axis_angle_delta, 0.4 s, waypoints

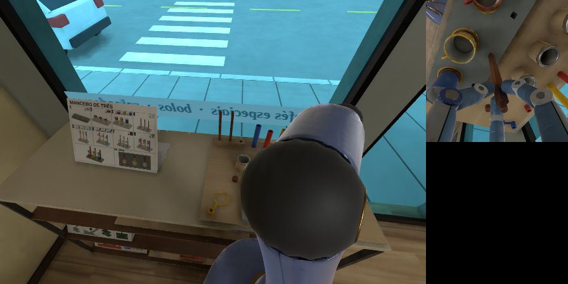R 401 -80 202, 16 -1 -99, 99 0 16, 13, tips 0 -12 146, 13 8 148, -13 8 148. Base. Camera 20 161 698, 69 9 -72, 12 -99 0

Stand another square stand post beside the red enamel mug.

position: 0.2 0.2 4.8; gripper: 2.9; thumb: 0.0 -1.0 0.0; index: 0.6 0.4 -0.1; middle: -0.6 0.4 -0.1
base: 0.0 0.1 0.0
